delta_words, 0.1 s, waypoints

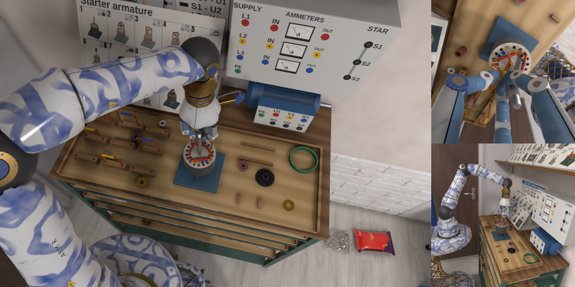R -12 608 362, 1 100 0, -21 0 -98, 0, tips 0 -13 145, 5 2 146, -5 2 146. Base. Camera 797, 4 87 48, 100 -4 0

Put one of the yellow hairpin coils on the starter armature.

R down 7 tipaway 1 open 4t500512494i482491488m518491487 B500500500
